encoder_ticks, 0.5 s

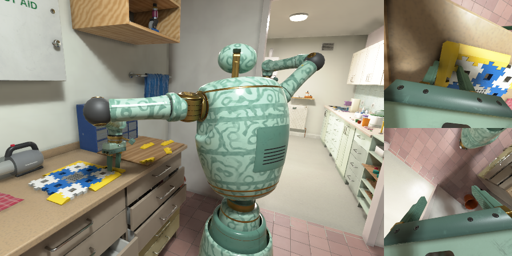R joints 35 137 -19 114 164 -99 34, 326 -467 328, 0 0 -100, 0 100 0, 110. L joints 110 89 -119 114 106 -94 95, 366 481 24, -10 11 -99, -63 77 15, 44. Torso joints 236. Base. Camera -579 627 445, 83 -50 -24, -51 -86 4
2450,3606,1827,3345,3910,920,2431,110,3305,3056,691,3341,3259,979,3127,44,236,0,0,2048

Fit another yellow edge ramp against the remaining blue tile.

2450,3606,1827,3345,3910,920,2431,110,3300,3054,689,3339,3254,987,3124,59,236,0,0,2048
